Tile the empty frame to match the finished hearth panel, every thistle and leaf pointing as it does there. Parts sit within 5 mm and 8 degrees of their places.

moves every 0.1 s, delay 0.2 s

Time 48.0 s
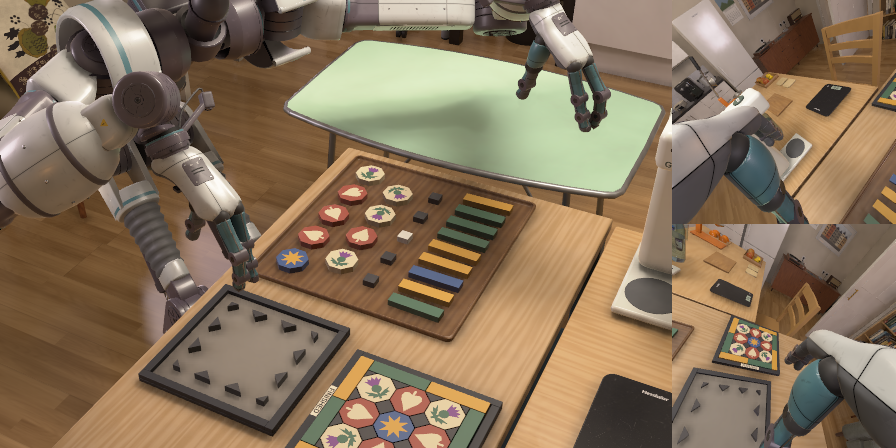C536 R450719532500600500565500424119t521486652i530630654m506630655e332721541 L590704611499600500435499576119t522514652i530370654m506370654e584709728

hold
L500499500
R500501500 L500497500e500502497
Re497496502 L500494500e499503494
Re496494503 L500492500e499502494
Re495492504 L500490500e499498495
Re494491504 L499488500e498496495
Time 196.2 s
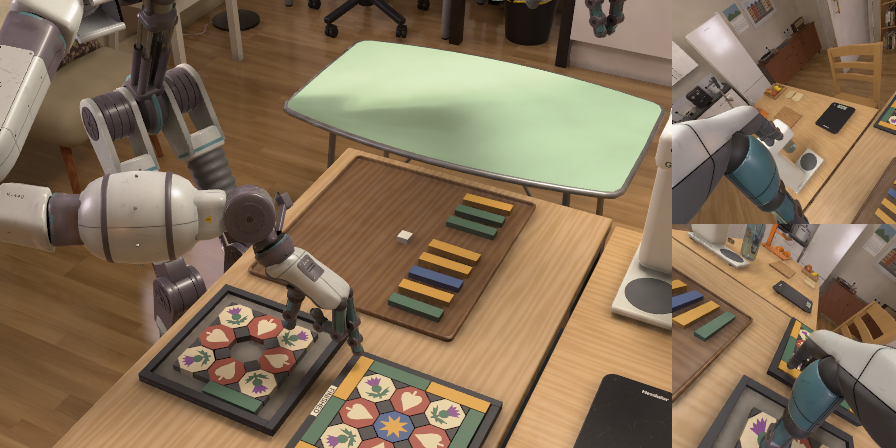C536 R491769541500600500587500451076t522492653i521623655m509554593e352707547 L590660611500600500435499576119t522514652i530370654m506370654e577681716

R546500533e549516505
R545501533e549515507
R545500532e549514509
R539502529500501499500e543512509
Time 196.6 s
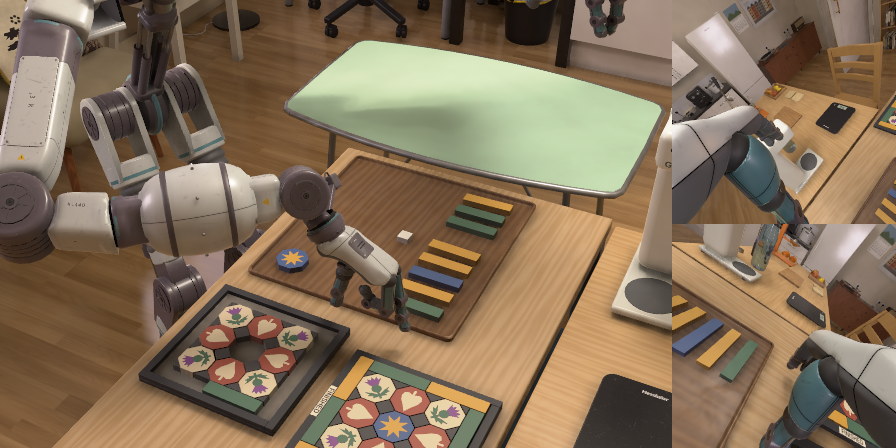C536 R511769556500600500587500451076t522492653i521623655m509554593e374715548 L590660611500600500435499576119t522514652i530370654m506370654e577681716

R531503522
R518505513
R507505505
hold
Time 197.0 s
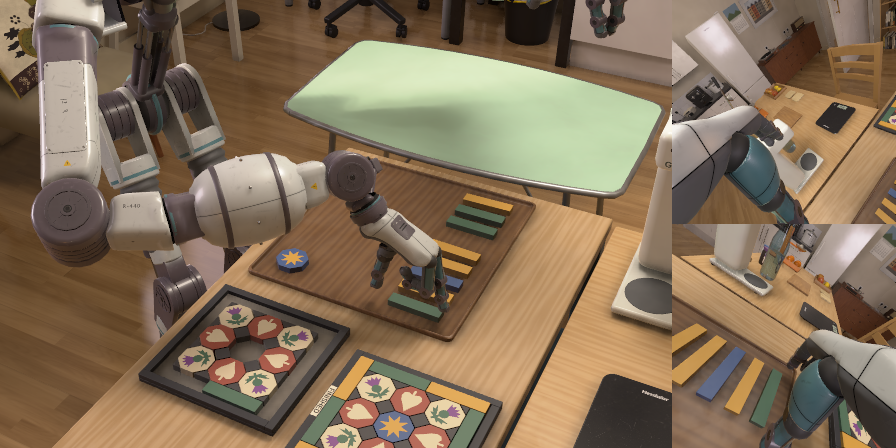C536 R528770568500600501587500450076t522492653i521623655m509554593e392720551 L591661611500600500435499576119t522514652i530370654m506370654e577681716

hold
R500500500
hold
R500501500
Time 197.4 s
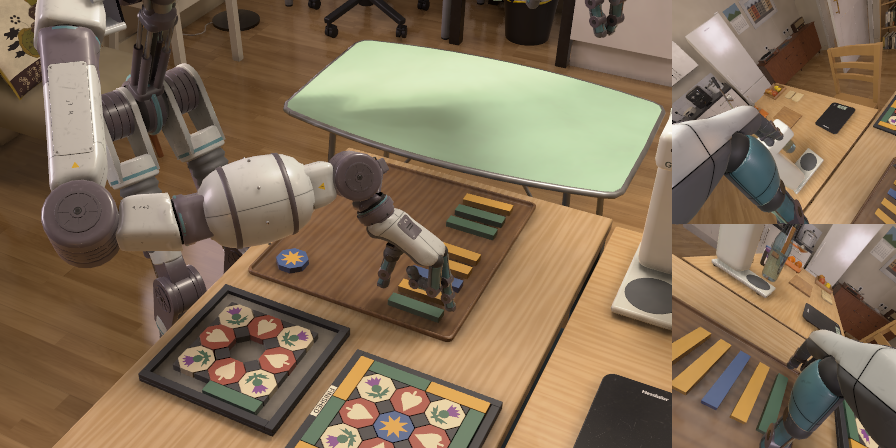C536 R530772569501600500587499450076t522492653i521623655m509554593e394721552 L590660611500600500435500576119t522514652i530370654m506370654e577681716

R500506500
R500512501500500501500
R500515501
R500513500
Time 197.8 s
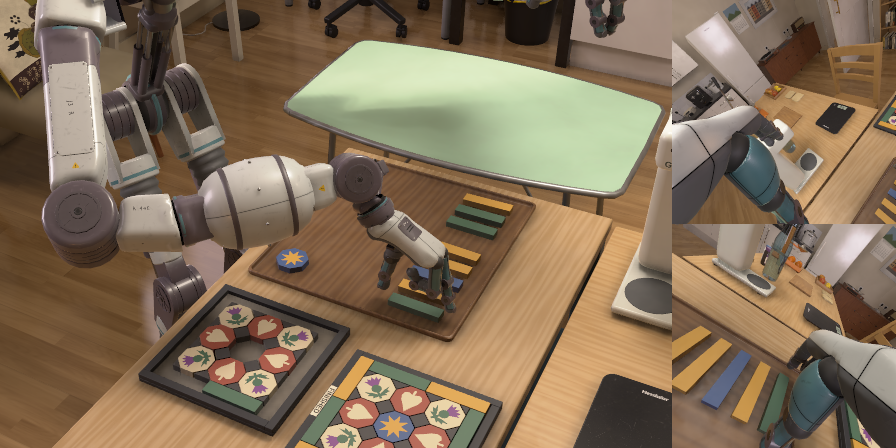C536 R530773569501600500587500450076t522492653i521623655m509554593e394722553 L590660611500600500435500576119t522514652i530370654m506370654e577681716

R499509500
hold
R500500500
hold
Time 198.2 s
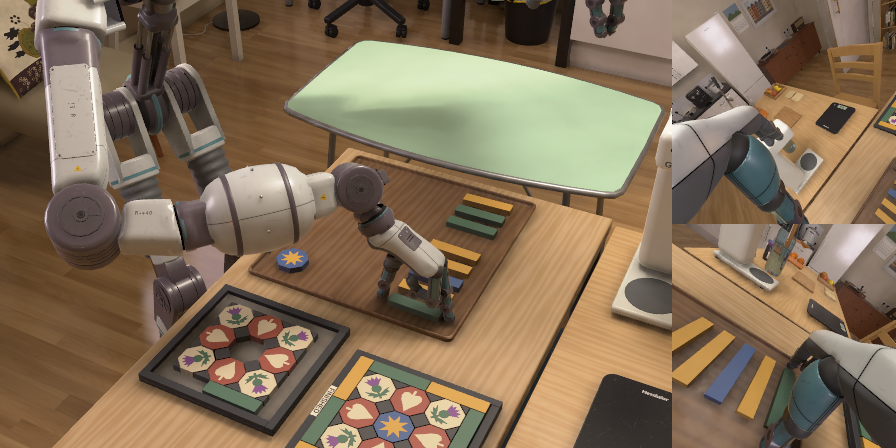C536 R530778569500600500587500450076t522492653i521623655m509554593e394724554 L590660611500600500435499576119t522514652i530370654m506370654e577681716

Rt500503500i500499500
Rt500506500i500496500
Ri500497499
Rt500505500i500506499
Rt500502500i500503499
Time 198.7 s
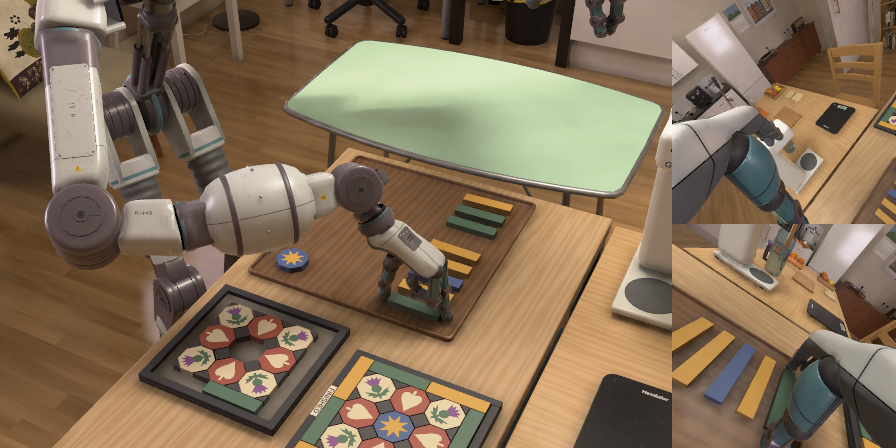C536 R530778569500600500587500450070t522496653i522618656m509554593e394724554 L590660611500600500435499576119t522514652i530370654m506370654e577681716

Rt500508501i500496501m500500497
Rt500511501i500489502m500499496
Rm500500496
Rm500500496
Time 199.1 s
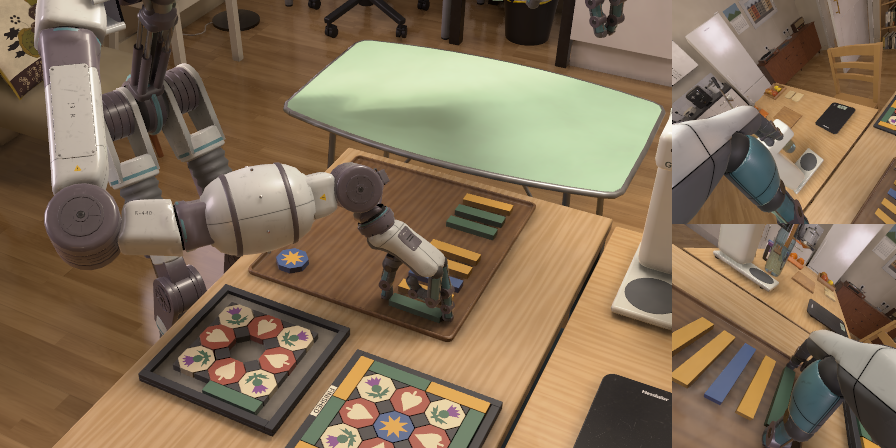C536 R530778569500600500587500450065t522501653i521619655m509554591e394724554 L590660611500600500435499576119t522514652i530370654m506370654e577681716

R500498500m500500496
R500494500m500500496
R498488500m500500496
R493484500e495491494
